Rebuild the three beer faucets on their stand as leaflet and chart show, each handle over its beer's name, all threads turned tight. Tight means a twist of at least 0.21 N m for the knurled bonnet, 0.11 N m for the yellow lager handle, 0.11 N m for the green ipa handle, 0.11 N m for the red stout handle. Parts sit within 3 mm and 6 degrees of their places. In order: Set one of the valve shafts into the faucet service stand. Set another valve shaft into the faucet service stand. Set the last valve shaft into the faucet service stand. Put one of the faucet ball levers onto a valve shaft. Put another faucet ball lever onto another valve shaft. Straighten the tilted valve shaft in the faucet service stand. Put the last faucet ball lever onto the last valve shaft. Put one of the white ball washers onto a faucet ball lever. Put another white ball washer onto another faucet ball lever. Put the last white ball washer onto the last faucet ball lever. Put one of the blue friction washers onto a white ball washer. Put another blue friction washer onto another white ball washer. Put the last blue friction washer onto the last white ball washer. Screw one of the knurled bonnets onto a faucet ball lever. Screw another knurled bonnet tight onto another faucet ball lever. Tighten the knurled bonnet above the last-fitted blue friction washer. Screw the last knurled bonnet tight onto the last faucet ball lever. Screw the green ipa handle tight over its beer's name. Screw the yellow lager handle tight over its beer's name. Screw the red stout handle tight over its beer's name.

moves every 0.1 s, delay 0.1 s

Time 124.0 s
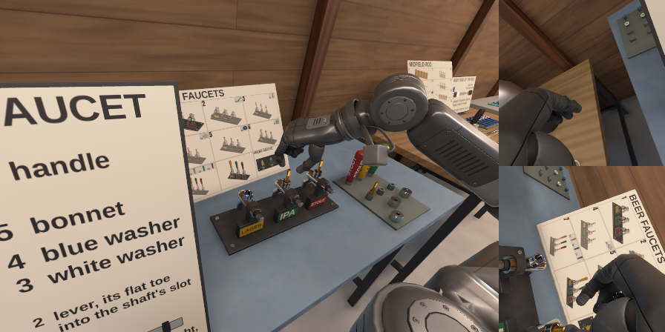C535 R529566346495595530404487525013t515527624i515567625m506544574r490540566l478539559e617555296 L403552228500600500570500429096t515512623i521394624m504394625r487393622l472396602e387548154 E455529

R498506480500482507500e507513482
R497507480501482507500e506513483
R497508481501482507500e504513486
R497508482501482507500e503515489
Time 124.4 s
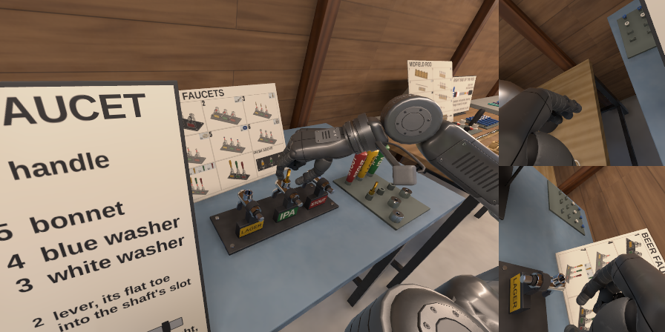C535 R528569338479594528402478501014t515527624i515567625m506544574r490540566l478539559e620559289 L404552228500600500570500429096t515512623i521394624m504394625r487393622l472396602e387548154 E455529

R496509483500482507500e502517493
R495511483500482507500e499515497
R493512484500482507500e499513499
R491514485501482507500 Le498501502
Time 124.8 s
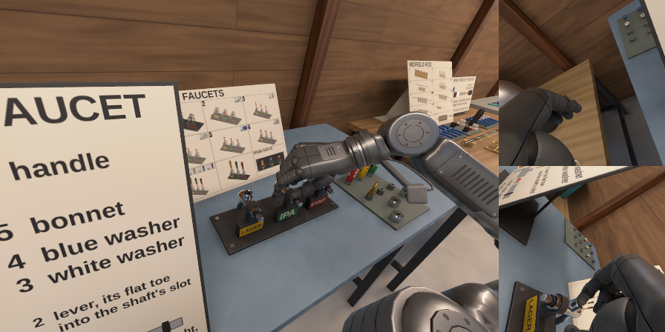C535 R526573331464590522408469477014t515527624i515567625m506544574r490540566l478539559e620565286 L403552228500600500570500429096t515512623i521394624m504394625r487393622l472396602e387548154 E455529

R488517486501482506500
R486519490500484505500
R484519496500487504500
R487515500500492503500
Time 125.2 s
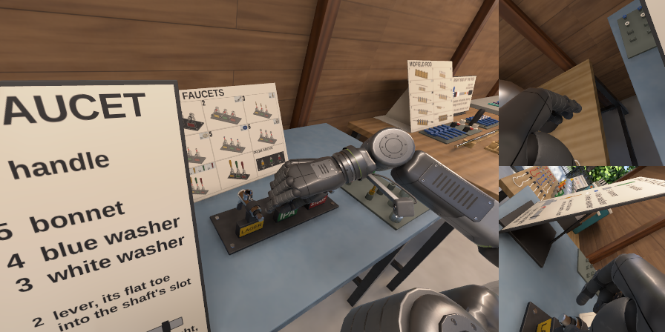C535 R521580325452587513419462456014t515527624i515567625m506544574r490540566l478539559e620569287 L404552228500600500570500429096t515512623i521394624m504394625r487393622l472396602e387548154 E455529

hold
hold
R500499500
hold
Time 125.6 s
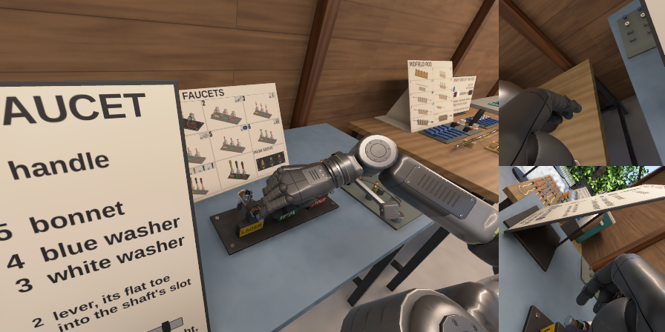C535 R518583325450586511422460452014t515527624i515567625m506544574r490540566l478539559e619570290 L404552228500600500570500429096t515512623i521394624m504394625r487393622l472396602e387548154 E455529

R499500501
R498503503
R496505505
R495507505
R493508505
